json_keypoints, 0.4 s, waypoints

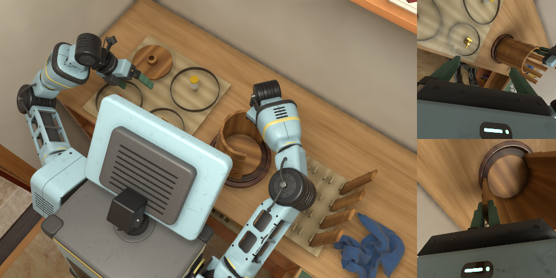R 572 -69 1101, 5 -1 -100, -98 18 -6, 10. L 393 310 1217, 25 -42 -87, 26 -84 48, 110. Base. Camera 22 -234 2292, 30 21 -93, 57 -82 0
{"right": {"points": [565.2, -68.5, 1220.4, 586.4, -72.0, 1101.4, 557.2, -66.6, 1099.8]}, "left": {"points": [362.4, 360.0, 1321.7, 409.5, 255.2, 1248.2, 375.6, 364.2, 1186.0]}, "base": [0.0, 0.0, 0.000]}

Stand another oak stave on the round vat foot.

{"right": {"points": [565.2, -68.4, 1220.4, 599.2, -74.2, 1102.1, 544.5, -64.1, 1099.0]}, "left": {"points": [362.4, 359.9, 1321.6, 409.5, 255.1, 1248.0, 375.6, 364.1, 1185.9]}, "base": [-0.2, -0.1, 0.000]}
